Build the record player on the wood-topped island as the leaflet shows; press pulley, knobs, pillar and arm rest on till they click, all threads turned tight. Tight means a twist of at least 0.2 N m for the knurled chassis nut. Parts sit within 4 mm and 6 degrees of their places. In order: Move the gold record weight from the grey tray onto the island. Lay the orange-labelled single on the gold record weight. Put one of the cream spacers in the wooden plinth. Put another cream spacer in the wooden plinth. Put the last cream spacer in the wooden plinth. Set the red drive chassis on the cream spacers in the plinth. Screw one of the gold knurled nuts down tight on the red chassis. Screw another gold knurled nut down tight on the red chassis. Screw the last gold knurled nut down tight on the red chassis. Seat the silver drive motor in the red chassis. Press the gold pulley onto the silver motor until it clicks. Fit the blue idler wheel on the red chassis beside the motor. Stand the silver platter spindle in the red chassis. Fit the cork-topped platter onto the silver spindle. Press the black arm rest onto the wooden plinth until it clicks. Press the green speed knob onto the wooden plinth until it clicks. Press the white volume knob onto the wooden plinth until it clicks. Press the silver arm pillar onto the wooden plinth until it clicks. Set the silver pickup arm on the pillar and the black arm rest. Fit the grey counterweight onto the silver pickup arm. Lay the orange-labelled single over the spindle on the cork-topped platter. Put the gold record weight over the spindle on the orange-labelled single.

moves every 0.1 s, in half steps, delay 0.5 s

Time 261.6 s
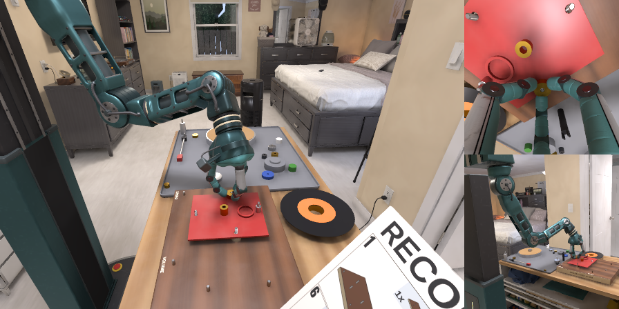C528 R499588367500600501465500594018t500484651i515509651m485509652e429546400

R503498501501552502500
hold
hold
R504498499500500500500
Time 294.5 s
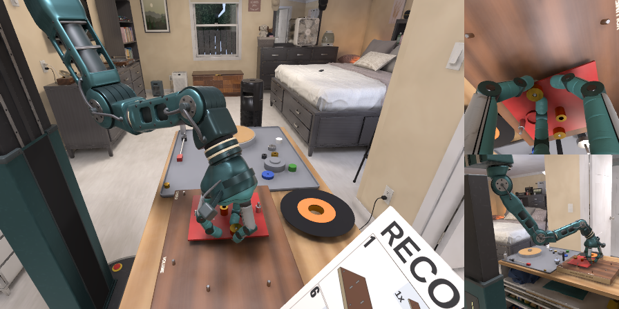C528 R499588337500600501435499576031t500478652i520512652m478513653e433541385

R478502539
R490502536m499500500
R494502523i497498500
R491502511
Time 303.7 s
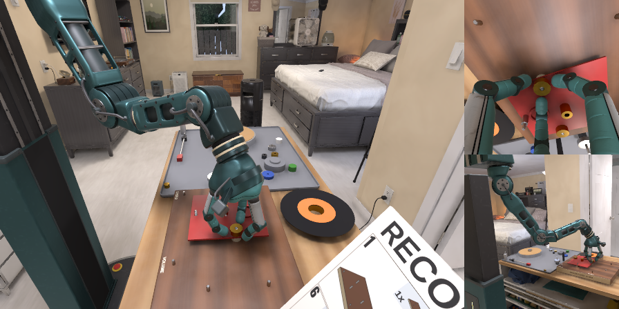C528 R501588338500600500431500572035t500474652i522513652m478513652e434540386

hold
Rt500502500i499499500m501499500
Rt500505500i496498500m504498500
hold
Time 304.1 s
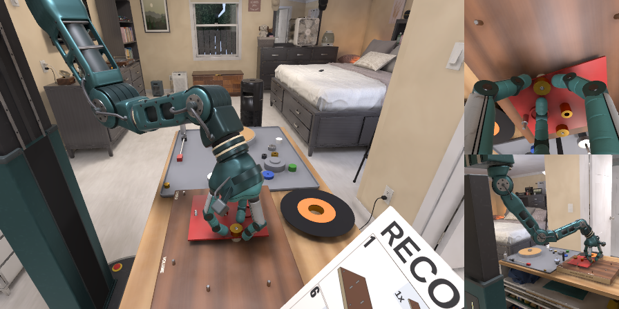C528 R501588338500600500431500572035t500474652i522513652m477513652e434540386

Rt500505500i496498500m504498500
Rt500505500i496498500m504498500
Ri496498500m504498500
Rt500500501i501500500m504498500
Rt500501500i499499500m501500500
Rt500513494i485491492m514492492
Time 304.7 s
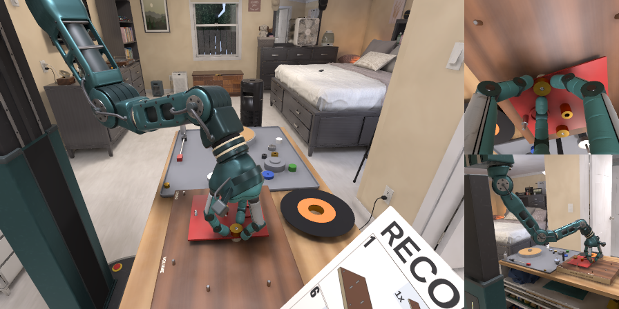C528 R501588338500600500431500572029t500478652i519511652m480512652e434540386

Rt500526485i470482479m528484480
R500502500500504500500t500534477i461477466m538478467
R500500500500526500500t500531480i463479469m535480470
R500500500500552500500t500525485i469482477m529483478
R498500501500568500500t500524486i470482478m528484480
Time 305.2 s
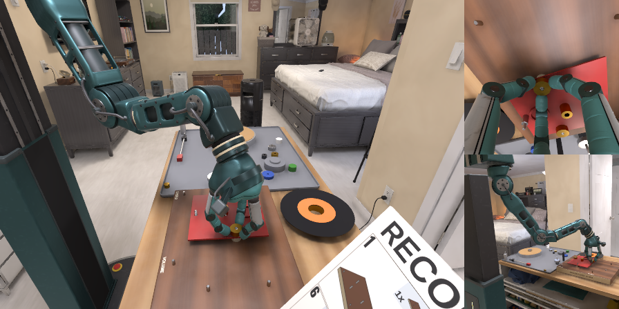C528 R501588338500600500431500573024t500481653i518510653m483510653e434540386

R498500501500572500500t500527483i467480473m531482475
R498500501500572500500t500530480i464479469m535480471
R498500501501572502500t500531479i462478467m536479469
R499500503501572502500
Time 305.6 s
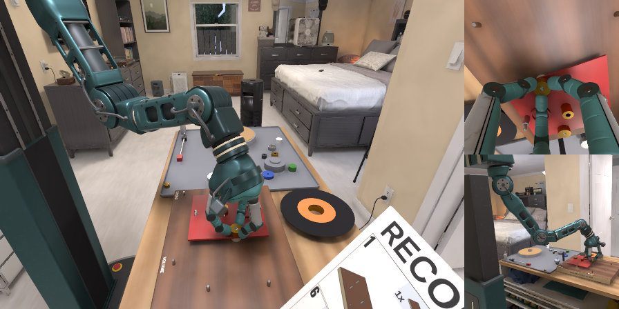C528 R501588338500600500433500574018t500484652i516509652m485509651e434540386

R498500504500570500500m535480470
R498498504500548500500
hold
hold
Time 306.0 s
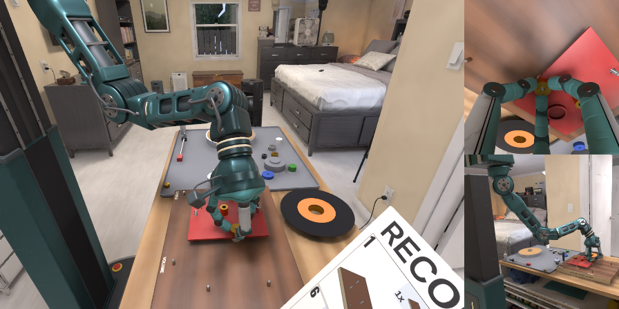C528 R501588338500600500480500598018t500484651i516509651m486508651e439537386

hold
R499500506500502500500t500517491i476486485m522488486
Rt500502499i497498499m502499499
Rt500499500i501500500m499500500
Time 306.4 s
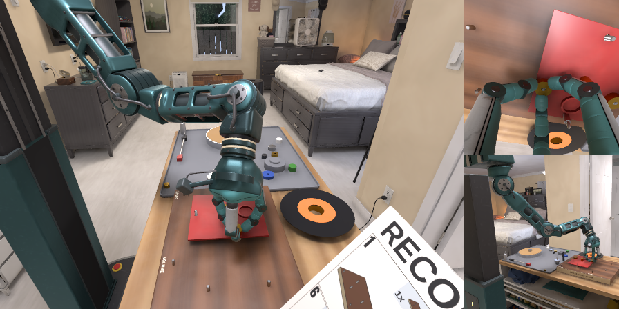C528 R501588338500600500524500597017t500485651i516509652m486508651e446532384

R499496506t500499500m499501500
R499474506t500499499i501501499m499501499
R500450507502496499500t500499499i502501500m499501500
R505442518502490499500t500493499i505503500m494503500
R509452535500482500500t500492501m494504501
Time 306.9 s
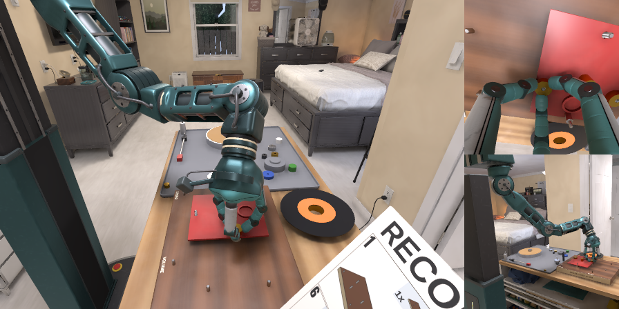C528 R501588338500600500526500597019t500484651i517510652m486508651e447531384

R521472563500470500500
R531490590500456500500t500497501m497502501
R539500611500446500500
R544502622500440500500i501500501
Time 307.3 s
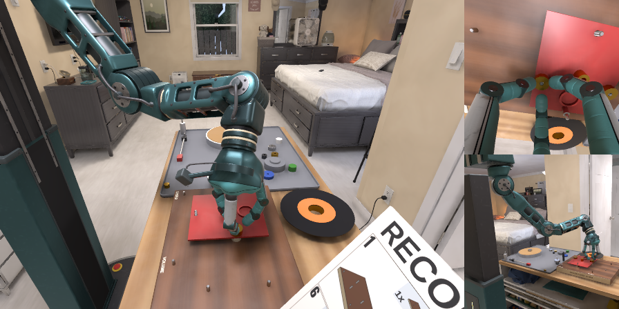C528 R501585338500600500526500597022t500482651i518511652m484509651e446532385

R544504627500438500500
R541504626500438500500
R541506626502438499500
R543508625502438499500
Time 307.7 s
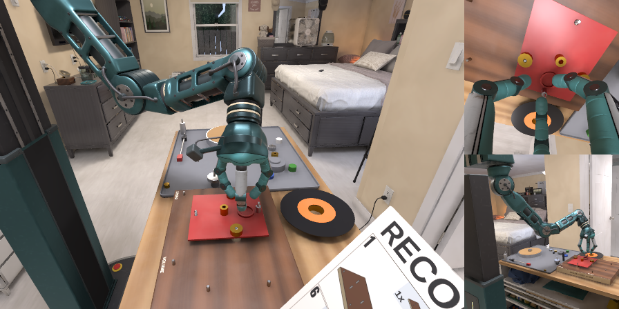C528 R505577350500600500505500600036t500474652i523513652m478513652e446534391

R543516625502438499500
R542524624502440499500
R544528622502440499500
R544528622500440500500
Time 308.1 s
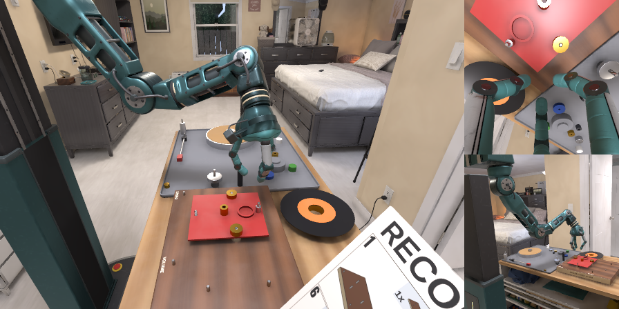C528 R514577373500600499468501595037t500474652i524514653m477513652e445537402

R543528621500440500500
R541528619502442499500
R538528610503446498500
R533528596502452499500
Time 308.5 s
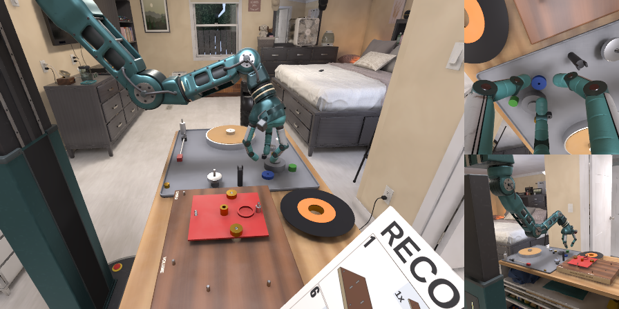C528 R523580398500600500430500572037t500474652i524514653m477513652e446537411

R525530570502466499500
R518528545502478499500
R509520520502490499500
hold
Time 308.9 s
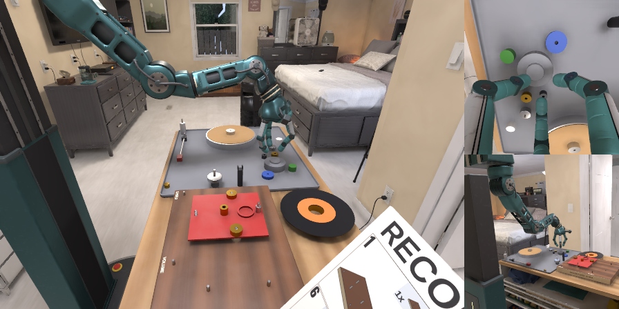C528 R533586426499600499405500531037t500473652i524514653m477513652e451531420

R499502498502500499500
hold
hold
R499514496500506500500t500501500i498499499m501499500
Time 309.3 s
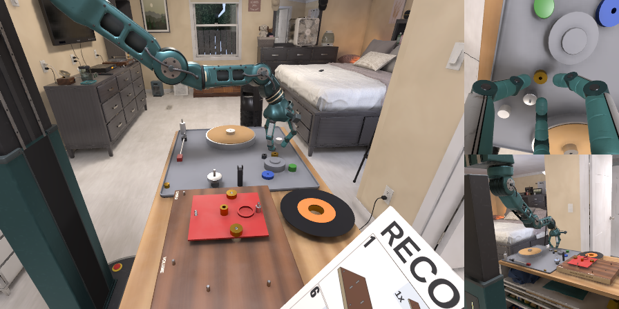C528 R538592441499600500400500507037t500473652i524514653m477513652e458524426

R498530494500510500500t500503499i495497498m504498499
R497536495500508500500t500501500i498499499m501499500
R499530498t500503499i495497498m505497498
R500520500t500508498i490494496m510494496
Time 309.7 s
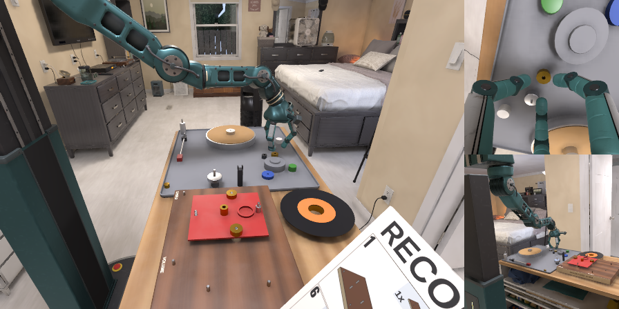C528 R539593443500600500400500503037t500473652i524514653m477513652e458523426

R500510500t500501500i499500500m501499500
R500504500t500497501i504502502m496503502
Rt500495502i507504503m493504503
Rm496503502
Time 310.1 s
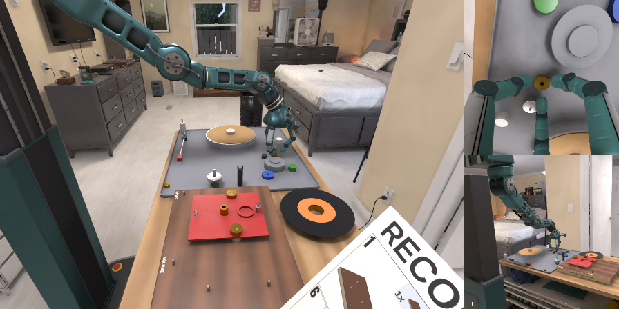C528 R538598442500600500400500508032t500475652i521512651m479512652e459522427

Ri502501501
Rt500502500i498499500m503499500
Rt500505500i495497500m505497500
Rt500505500
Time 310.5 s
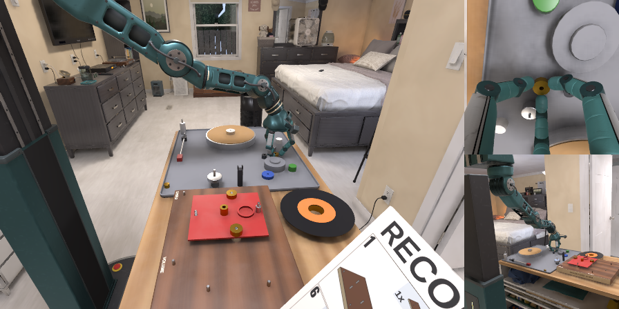C528 R538601442500600500400500508024t500479651i517510650m483510651e461520427

Rt500505500i495497500m505497500
Rt500505500i495497500m505497500
Rt500501500i495497500m505497500
Rt500502499i497498498m504498498
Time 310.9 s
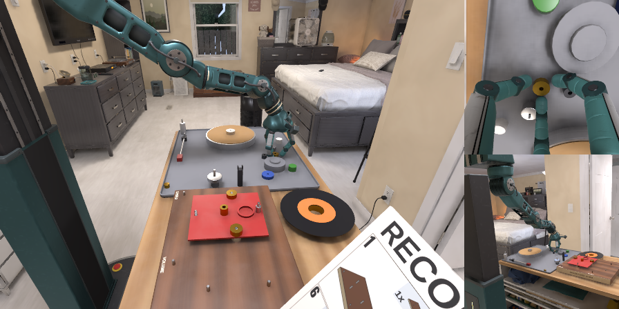C528 R538601442500600500400500508032t500476652i521512653m479512653e461520427

Rt500506497i492495495m509495495
Rt500511495i487493492m513492492
Rt500512494i486492492m514492492
R499496498t500511495
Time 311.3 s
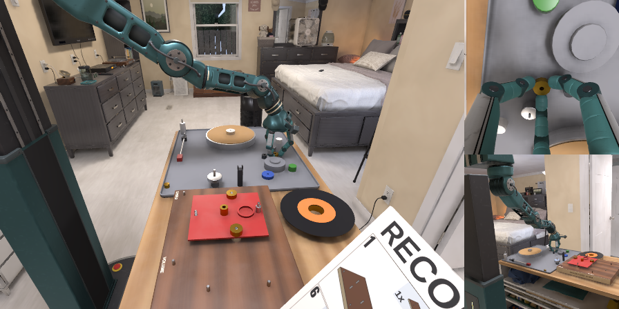C528 R538601442500600500400500508023t500481653i517510653m483510654e461520427

R499472496500502500500
R497446492
R486438478500506500500
R469446458500512500500
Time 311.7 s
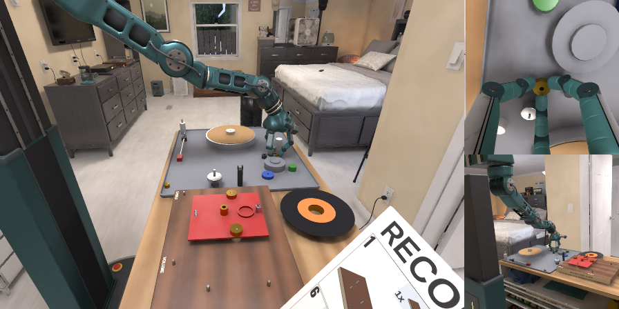C528 R538601442500600500400500508020t500482652i516509652m485509652e461520427

R449458428500522500500
R436466405498528501500
R428470392499530503500
R425470389499532503500
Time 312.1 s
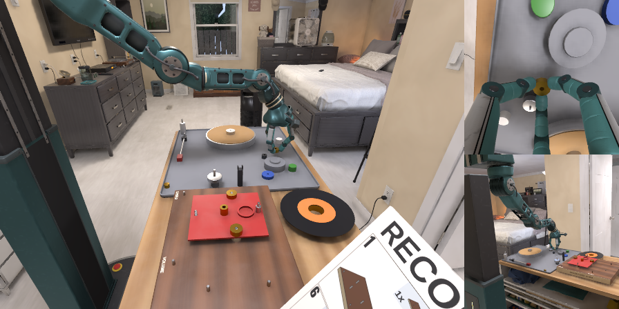C528 R538594441500600500400500509020t500482652i516509652m485509652e458524426

R424472387498532501500
R424474387498532501500
R424480387499532503500
R425486384499534503500
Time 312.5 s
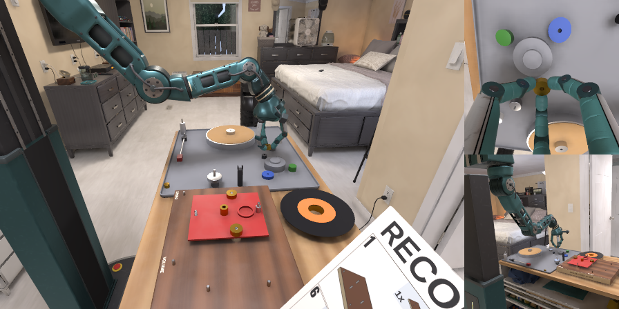C528 R529586428501600500402501522020t500482652i516509652m485509652e446536420

R425492384499534503500
R424496383498534501500
R423500385498532501500
R423502385498532501500
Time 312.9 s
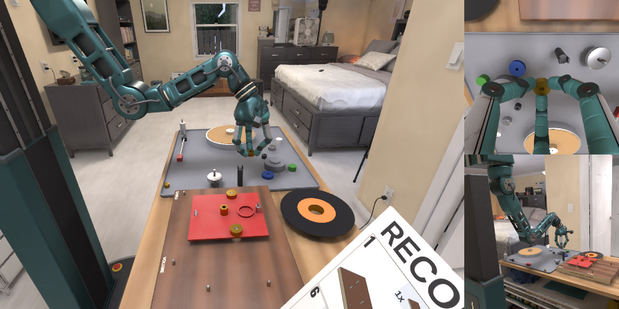C528 R513580406501600500410501543020t500482652i516509652m485509652e434544411

R423500385499532503500
R426500386498534501500
R431500397498530501500
R440500410498526501500
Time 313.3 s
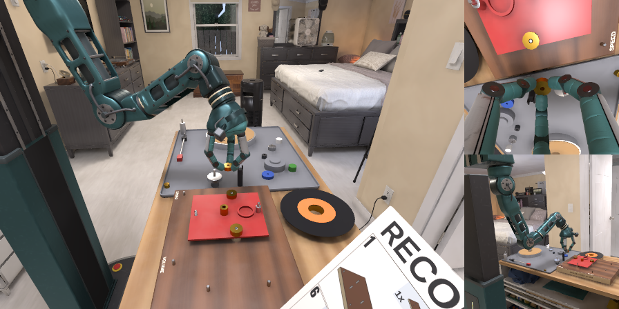C528 R495578380501600500424501565019t500483652i517510652m485509652e424548404

R452500429498520501500
R468500449498514501500
R484500472498508501500
hold
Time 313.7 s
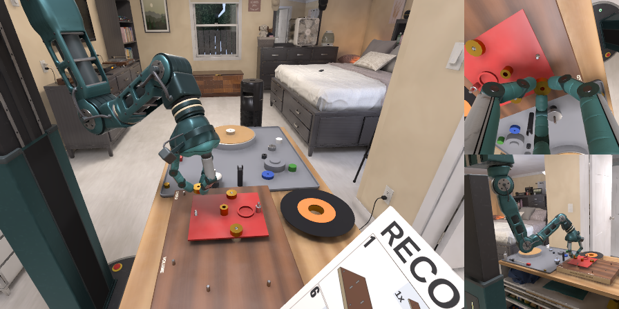C528 R479578357501600500441500581019t500483652i517510652m485509652e416550399

hold
hold
Ri486491492m513494494
B499500500
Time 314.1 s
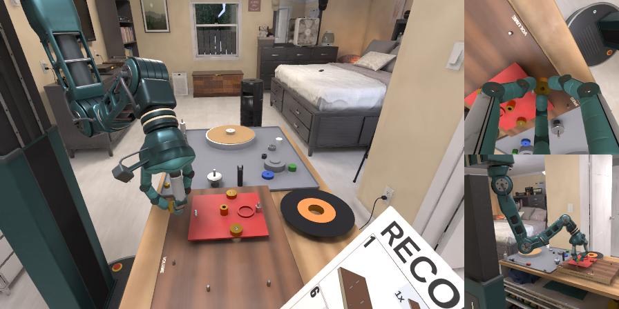C528 R470578344500600500452500588019t500483652i517510652m485509652e414550396

Ri486490492m513494494 B490500500
Ri486490492m513494494 B475500500
Ri486490492m513494493 B461500500
Ri486490492m513494493 B455500500
